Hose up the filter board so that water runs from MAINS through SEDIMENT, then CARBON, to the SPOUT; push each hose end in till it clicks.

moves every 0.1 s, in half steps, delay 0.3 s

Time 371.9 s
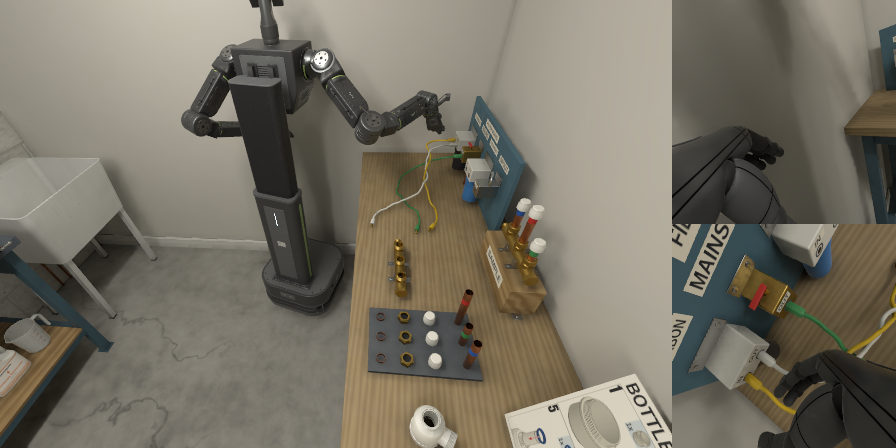C541 R612652587545532583519588456033t513516604i520562605m506562605r492534556l482533550e526623520 L428690635557581489438535430081t513510603i518411604m503410605r489410602l476412586e348632571

B500497488
B501495482
B501493476
B501491471
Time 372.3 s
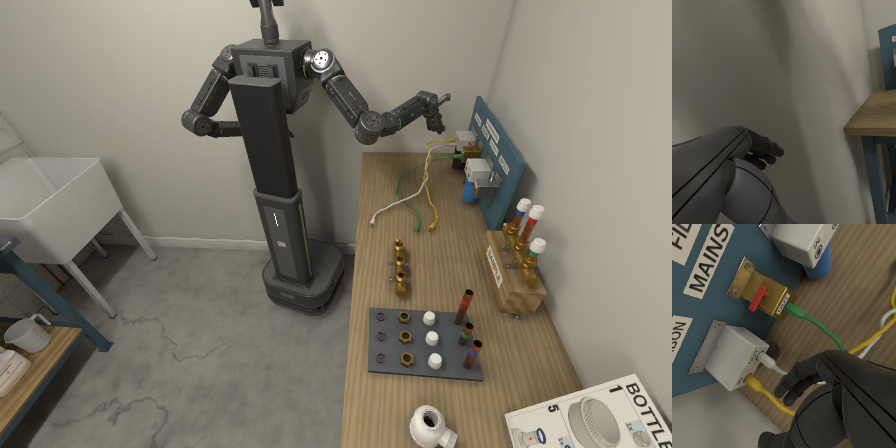C541 R613652585546532583519588456033t513516604i520562605m506562605r492534556l482533550e525623518 L428690635557581489437535430081t513510603i518411604m503410605r489410602l476412586e348632572

B501490466
B501489460
B501487455
B501485450
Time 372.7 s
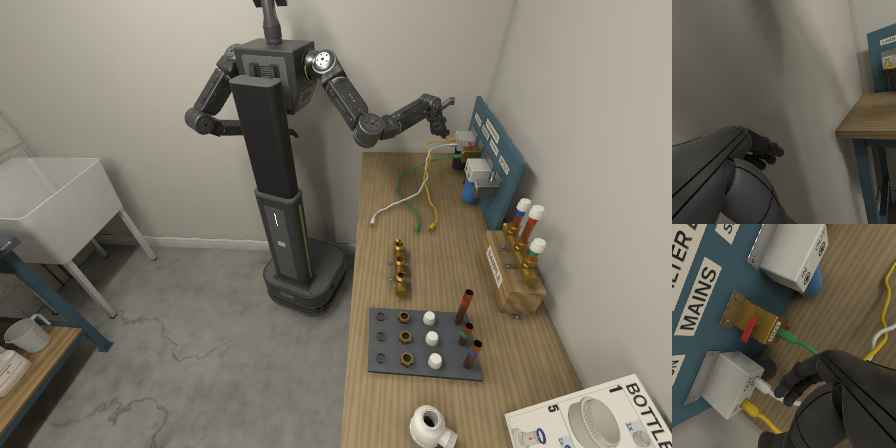C541 R616652571552532579516588454033t513516604i520562605m506562605r492534556l482533550e524623510 L435690634556581485432535435081t513510603i518411604m503410605r489410602l476412586e351632578

B501484446
B501483441
B502482437
B502481433
